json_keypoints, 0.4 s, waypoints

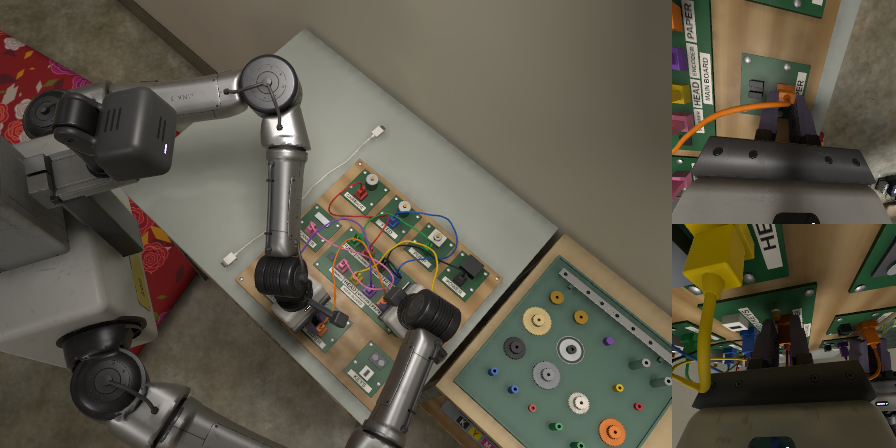R 521 -209 48, -20 37 -91, -88 -48 0, 17. L 366 -190 50, 21 -37 -90, -88 -48 0, 17. Base. Camera 329 -403 1185, 12 33 -94, 95 -31 1
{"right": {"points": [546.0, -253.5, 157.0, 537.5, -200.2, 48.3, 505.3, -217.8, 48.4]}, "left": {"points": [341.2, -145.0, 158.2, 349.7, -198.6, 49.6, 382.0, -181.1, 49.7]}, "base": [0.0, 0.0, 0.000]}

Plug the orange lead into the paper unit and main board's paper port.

{"right": {"points": [545.8, -253.3, 158.2, 544.0, -196.6, 49.3, 498.7, -221.4, 49.4]}, "left": {"points": [341.6, -144.2, 159.2, 343.5, -201.3, 50.6, 388.9, -176.6, 50.7]}, "base": [0.0, -0.1, 0.000]}
